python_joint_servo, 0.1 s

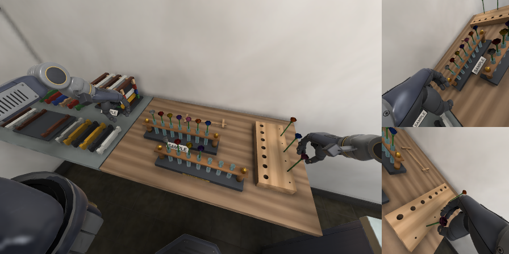R joints 74 88 -91 102 82 -52 10, 502 -295 165, 0 0 -100, 94 34 0, 23, tips 15 26 125, 24 63 126, 6 65 126, -10 40 66, -21 39 59. L joints 91 98 -87 94 113 -58 -26, 450 409 228, 0 0 -100, -91 42 0, 32, tips 14 -23 124, 24 -70 125, 6 -70 125, -10 -40 66, -22 -39 59. Torso joints 545. Base. Camera 110 22 626, 66 19 -73, 27 -96 0
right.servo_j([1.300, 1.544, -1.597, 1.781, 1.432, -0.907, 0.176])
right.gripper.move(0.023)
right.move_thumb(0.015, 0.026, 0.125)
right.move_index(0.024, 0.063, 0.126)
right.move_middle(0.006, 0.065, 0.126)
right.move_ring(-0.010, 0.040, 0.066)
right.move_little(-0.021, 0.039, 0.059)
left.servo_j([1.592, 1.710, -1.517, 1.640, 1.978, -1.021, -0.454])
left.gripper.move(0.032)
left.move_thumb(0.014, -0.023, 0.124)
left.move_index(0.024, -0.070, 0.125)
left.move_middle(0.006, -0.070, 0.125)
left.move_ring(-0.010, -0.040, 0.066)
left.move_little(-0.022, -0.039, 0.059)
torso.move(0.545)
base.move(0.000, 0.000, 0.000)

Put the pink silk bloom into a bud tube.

right.gripper.move(0.008)
right.move_thumb(0.015, 0.030, 0.124)
right.move_index(0.024, 0.059, 0.125)
right.move_middle(0.006, 0.065, 0.125)
left.move_ring(-0.010, -0.040, 0.065)
left.move_little(-0.021, -0.039, 0.059)
